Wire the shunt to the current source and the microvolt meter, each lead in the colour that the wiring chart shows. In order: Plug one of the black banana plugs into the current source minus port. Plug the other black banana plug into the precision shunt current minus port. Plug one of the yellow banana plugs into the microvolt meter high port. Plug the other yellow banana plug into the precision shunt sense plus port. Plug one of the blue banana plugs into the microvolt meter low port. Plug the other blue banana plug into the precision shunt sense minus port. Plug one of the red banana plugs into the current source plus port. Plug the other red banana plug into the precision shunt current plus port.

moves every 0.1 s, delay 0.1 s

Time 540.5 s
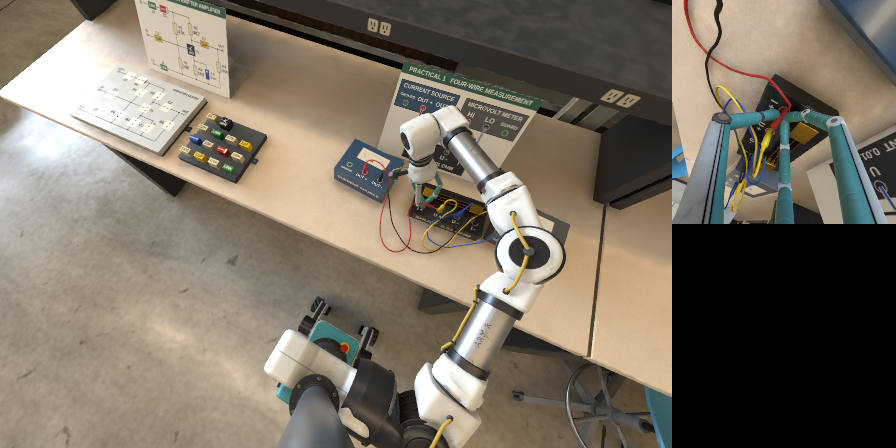C569 R575700344532593482541503591005t500486698i504504698m495504699e588619276

Ri477486488m522484488
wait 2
R499496499
R497489499
R495481499
R492474500t500513496i485490493m515488492
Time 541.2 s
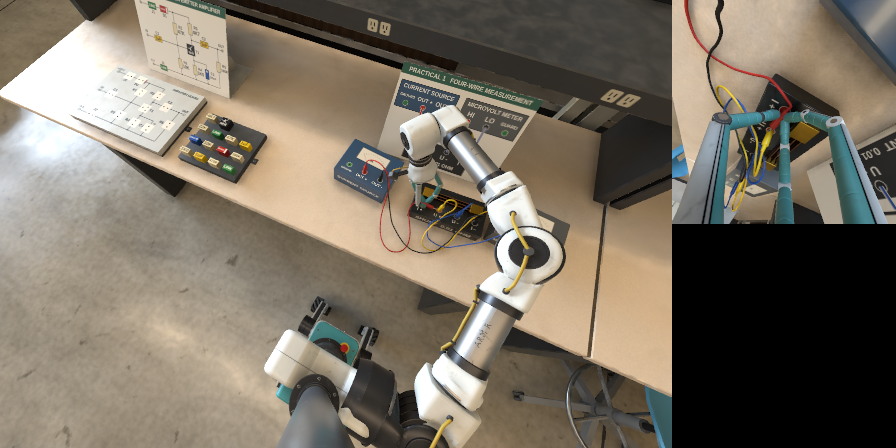C569 R575699344532593482541504591004t500486698i504503698m496504699e587619276

R491474500
R491477500i486490493
R494485499
R496491499
hold
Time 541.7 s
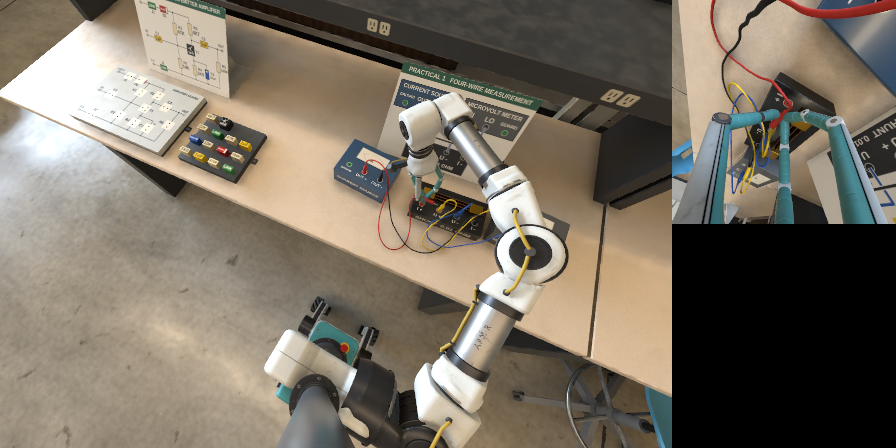C569 R572690344532593482541503591005t500485699i504503698m495504699e585615275

hold
hold
R498493496504498498500
R497488493510497496500
R496484489517498494500
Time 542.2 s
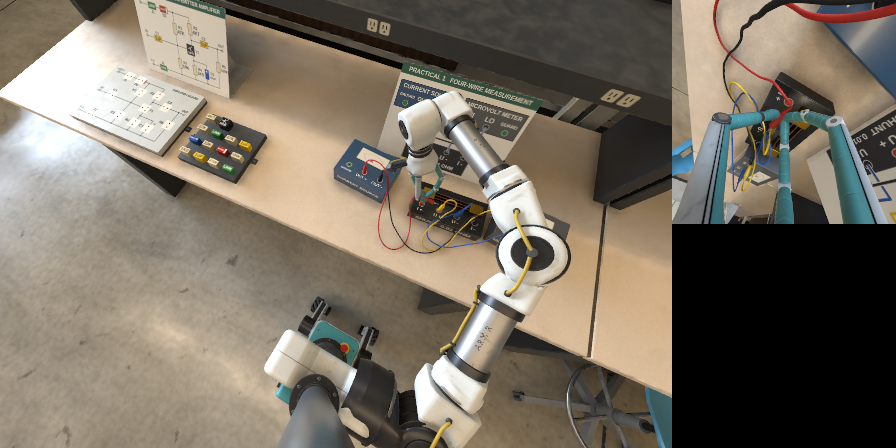C569 R572689344533593484540501592005t500485699i504503698m495504699e585614275

R495484488523502492500
R496487488528508493500e518472466
R496490490532513494500
R497492490534517497500
R498494491535518499500
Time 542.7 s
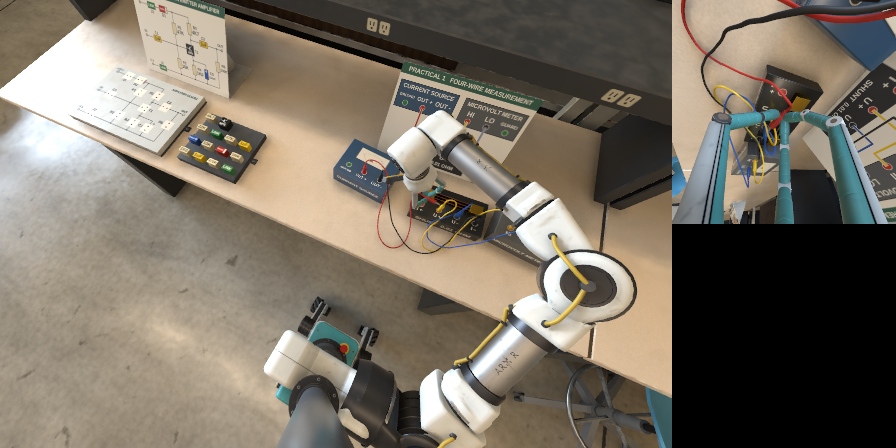C569 R571682341544589516546463581005t500485699i504503698m495504699e592601262

R498495491535518502500
R498496492535518504500
R498498492535518507500
R498499493535517509500m514487492
R499500494534516511500t500515495i483489492m517486491
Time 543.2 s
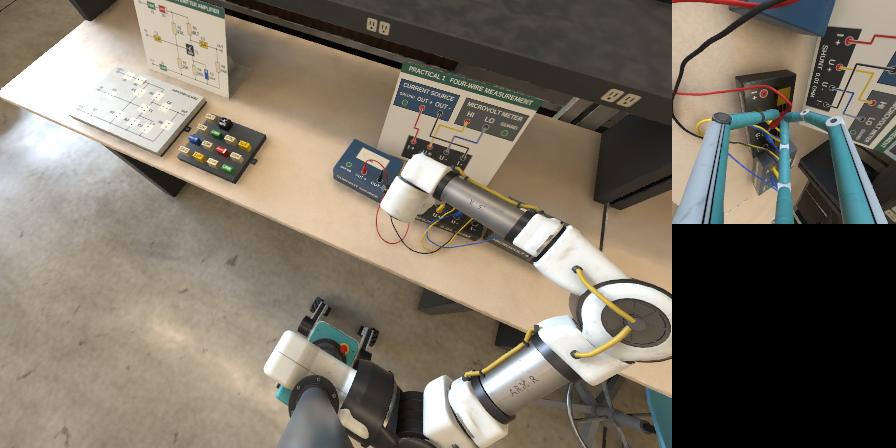C569 R571680340548574546565434538005t500485699i504503698m495504699e597595251

R499501495534515512500t500518494i481488490m520485489
R499502495534514514500t500520493i478487489m522483488
R499503495534513516500
R500504496534512518500
R500505497533511519500m523484487
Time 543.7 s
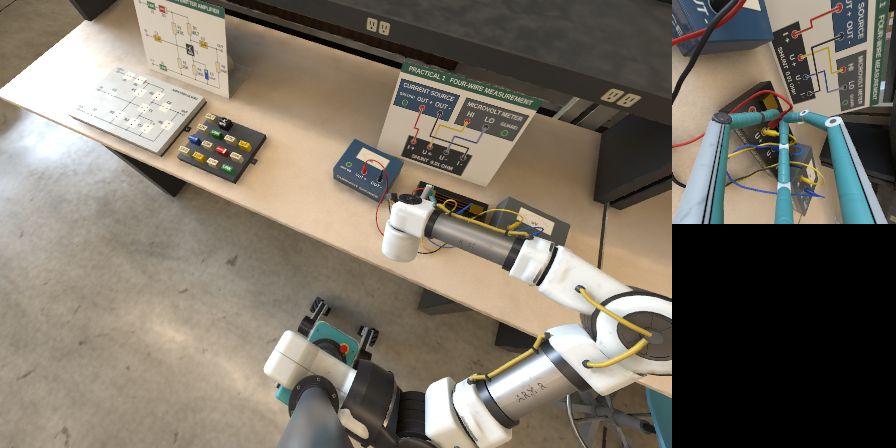C569 R571680340548557567579439495004t500486698i503503698m495503699e601596247

R501507498532510521500e517528506
R501508499530510522500
R501508500524510522500
R501510501518509520500
R501512504511506515500t500516495i483489492m520486490
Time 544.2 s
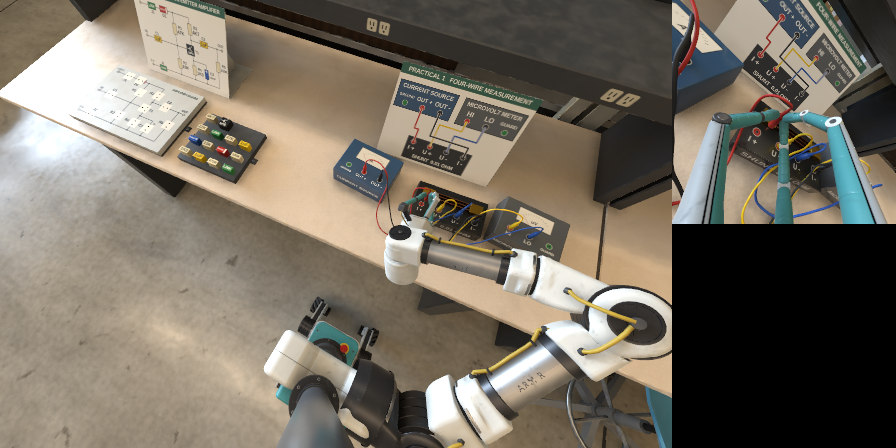C569 R572682340545537581589480460004t500486698i502503698m494503699e608608250

R501514505506504508500t500513496i487491494m516488492
R501511504
hold
R499501500500500500500
hold
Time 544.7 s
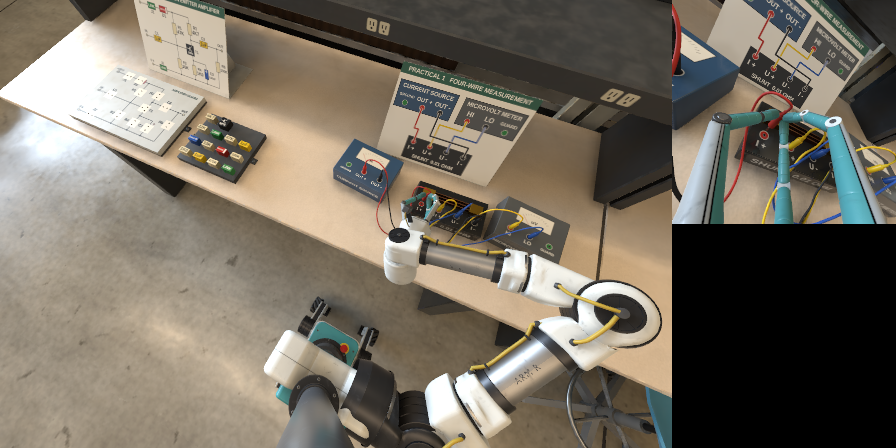C569 R573687342545535582589492454004t500485699i503503698m494503699e610615252

hold
R498502499499498496500
R498505498498497493500
R498506498
R498505499499499496500
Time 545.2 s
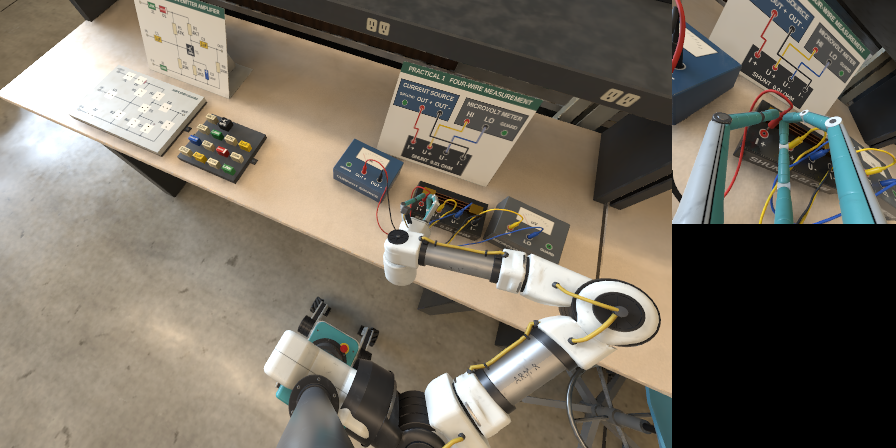C569 R573688342545535582589489456004t500485699i503503698m494503699e610615253

R498504499
R498503499
R499503500e501501500
R499504500e500501501
R499505500
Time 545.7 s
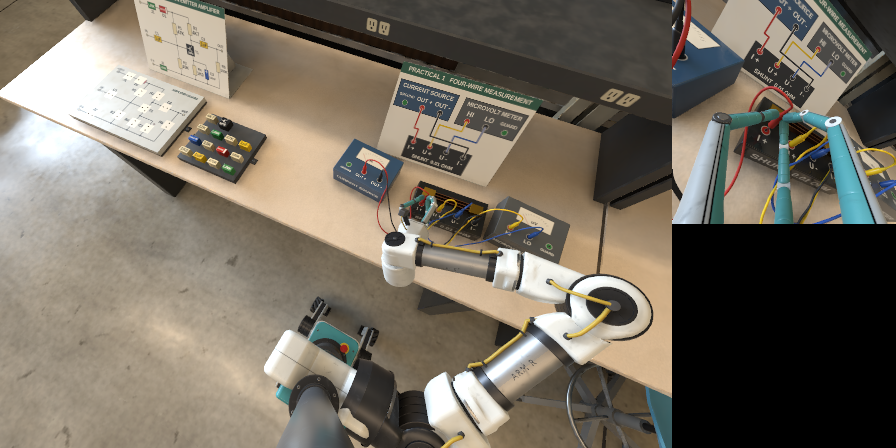C569 R573690342546534582589485457004t500485699i503503698m494503699e609616255

R498506499
hold
Rt500514496i485490493m518488491
Rt500516495i482488491m520487490
Rt500518494i480487489m522485488
Rt500519493i479486488m523485487
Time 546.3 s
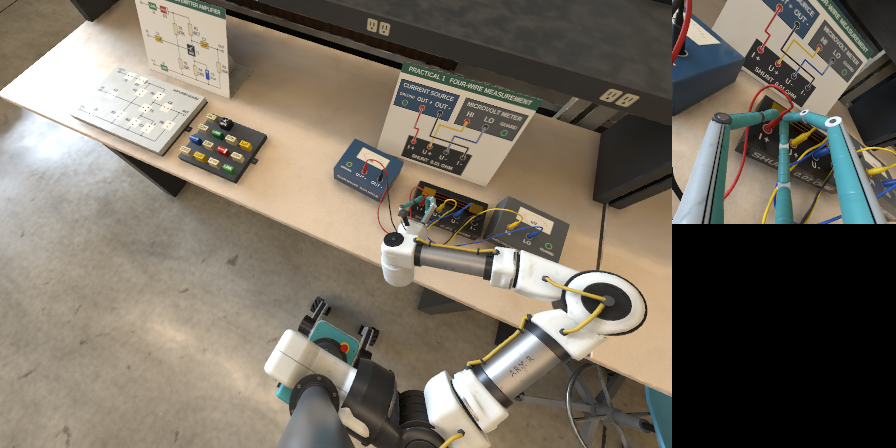C569 R573692342546534582589485457004t500485699i503503698m495503699e609617256

hold
R499502500m524486487
R499504500
R499506500
R499507499
R499505500
hold
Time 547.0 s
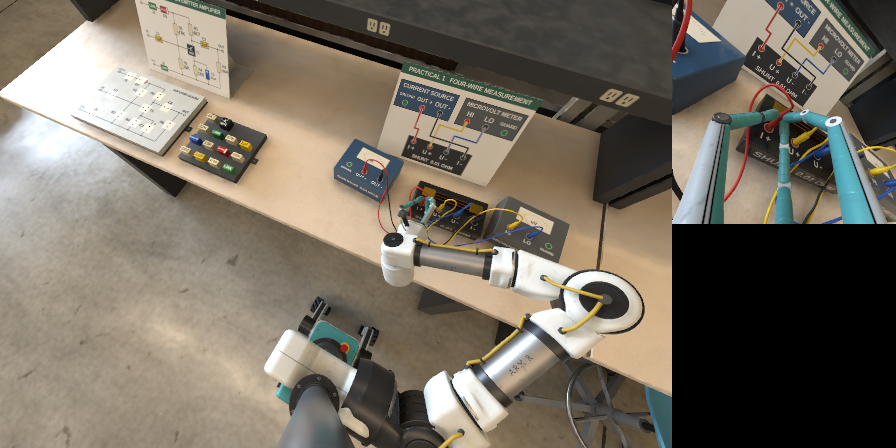C569 R573693342546533582589486457004t500486698i503503698m495503699e609618257

R499503499
hold
Rt500518494
hold
hold
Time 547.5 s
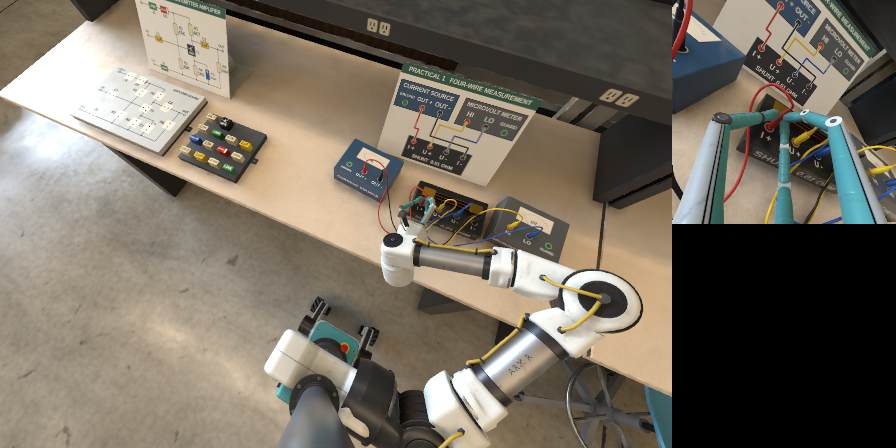C569 R573694342546533583589486457004t500486698i504503698m496504699e609619257

R499501500t500509498i489493495m512493495
R499499500t500500499i500500501m500500501
Rt500499500i501500500m499500500
R499498500498499500500t500499500i501500500m499500500
R500496500494498503500t500499500i501500499m498500499
R501493502488495507500t500498499i502501499m498501499
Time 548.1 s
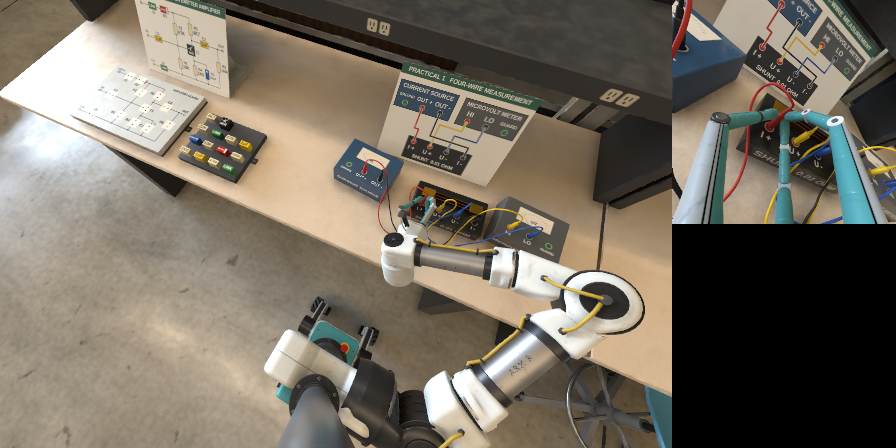C569 R573694342545535582589485457009t500483699i506505699m494505699e609618256

R503491503480493512500t500494500i510505500m492505500
R503489504473490515500t500493501i510505501m491505500
R503488505467489517500t500497501
R501487508463487518500t500501501i503501501
R501487510461487517500t500503501m499500501
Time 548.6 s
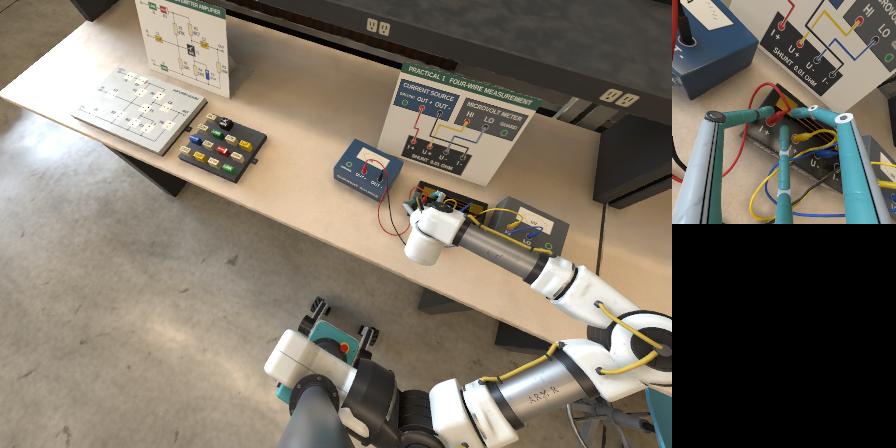C569 R574693343528568568595489472027t500477699i516510699m484510699e616612241

R500488512460487516500t500503500
R499490512461487513500
R498492511463488511500t500503500i498499500m502498500
R497495508468490507500t500504499i496497499m505497498
R496496506475492505500t500509497i489493496m512493496
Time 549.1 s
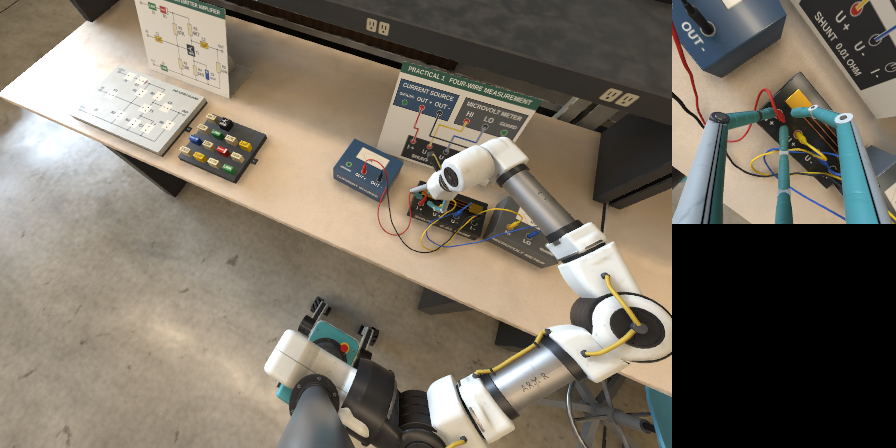C569 R573691344504598521600498493023t500482700i516509699m485509700e613614248

R496497503485495502500t500504500i497498500m503498500
Ri499500502m501500502
Rt500501502i500500502m496502502
Rt500504501i497498501
Rt500505500i496498500m498501500
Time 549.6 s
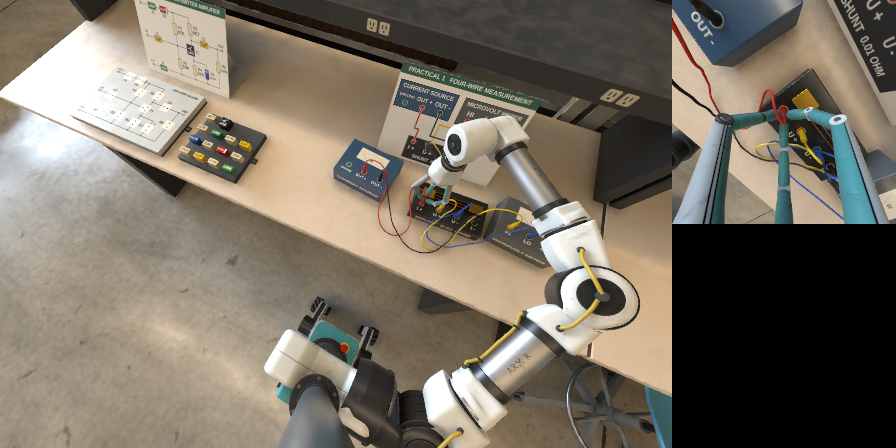C569 R573691344500600504600500498011t500488700i510505699m489506699e607617258

Rt500506500i496498500
Rt500506500i495497500
Rt500504498i494496497m506497498
Rt500508496i488492494m512493496
R499500500t500510495i486491493m514492495
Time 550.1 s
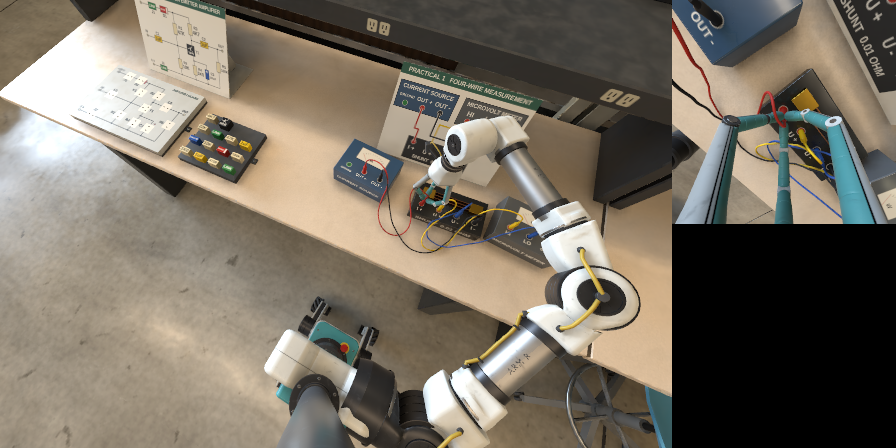C569 R573691344500600504600500498004t500494699i505504699m490505699e607617258

R499502499t500513495i484490493m516491494
R499505499t500514495i483490492m517491493
R499507499499500500500
R499510500t500515494i481489491m519489492
R499512500t500517493i478488489m522488490
R499514499t500519492i476486488m524486489
